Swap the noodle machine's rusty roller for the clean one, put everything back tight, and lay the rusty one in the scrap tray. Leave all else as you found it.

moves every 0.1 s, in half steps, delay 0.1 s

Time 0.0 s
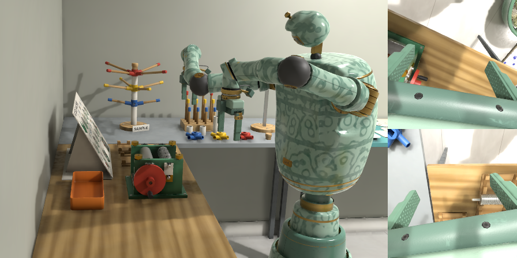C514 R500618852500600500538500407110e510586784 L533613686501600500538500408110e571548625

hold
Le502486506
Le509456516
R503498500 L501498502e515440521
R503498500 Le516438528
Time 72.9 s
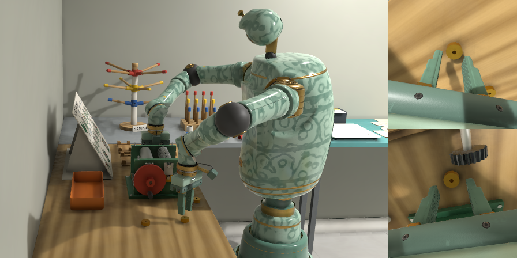C514 R467663763500600500598500519040e502582819 L499665646500600500445500417032e526576589

R499400476500452500500 L468432568500472500500
R501412467502434499500e487440482 L465436578500468500500
R502428462502424499500e483446473 L463440582500466500500
R501444457500420500500e482456469 L460444584500464500500
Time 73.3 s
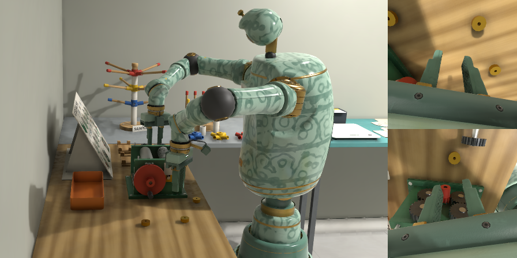C514 R467644757500600500583500555032e501570819 L492651661500600500464500407032e517567597

R501458457500416500500 L460448587501464502500
R502472459500416500500 L459454590503462500500
R501480457500416500500 L460458591502462499500
R499492458500420500500 L459466590502462499500
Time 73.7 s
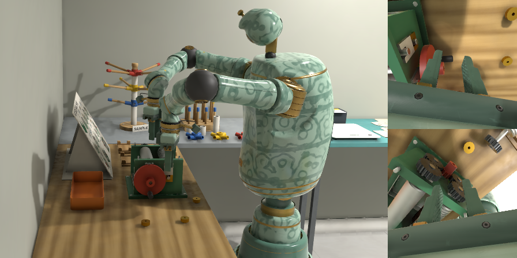C514 R467636748500600500537500593032e497562812 L483641679500600500490500400032e506559614

R500504463500426500500 L461476586501464502500
R501518472500442500500 L470494567501472502500
R503526480498460501500 L479512545501482502500
R502530489498480501500 L489524523501490502500
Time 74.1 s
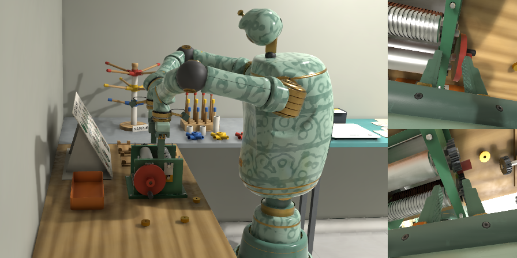C514 R467638741500600500488500599032e494561805 L476638695500600500514500401032e499555631

R500528497 L496526508
R500516500 L500518500
R502504499501500502476 L502506499500500500476
hold
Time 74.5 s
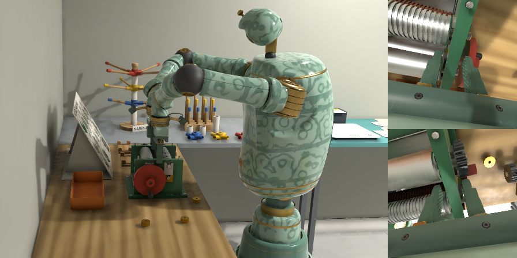C514 R467642740500600500483500599029e493564804 L474642697500600500517500401029e498558635

R500498500500500500500
hold
hold
hold
R503484500 L500486500
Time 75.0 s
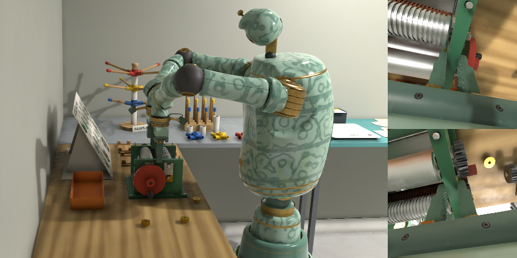C514 R467642740500600500483500599017e493564804 L475642697500600500517500401017e498558635

R503468500 L500472500
R503454500500498500500 L503460500
R507446502500494500500 L503456498
R520452510500476500500 L503460490
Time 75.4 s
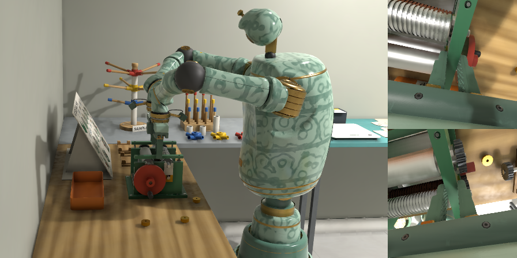C514 R467637740500600500482500598017e494561804 L475638697500600500517500401017e498555635

R534462520500454500500 L505468479
R550478530500432500500 L512482459
R560490538502418499500 L515498439
R564504540503410500500e532484541 L517518423
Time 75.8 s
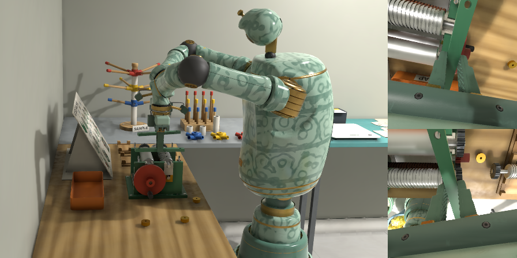C514 R474629744500600499453500588017e498555810 L475631693500600500517500401017e501551629

R564512540500408500500e532488541 L517532415
R564524540502410499500 L518544417
R564534540502412499500 L517552423
R562548537502414499500 L518560427
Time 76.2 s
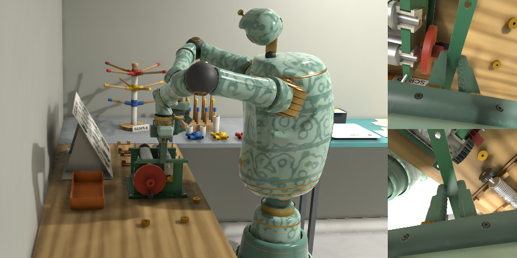C514 R487632753499600500408500540017e504553819 L479638676500600500517500401017e506555615

R555562534500422500500 L517566433
R538580524500448500500e502550513 L513572441
R519592513502474499500e487566499 L510578450
R506602505502490499500e478564487 L507582462
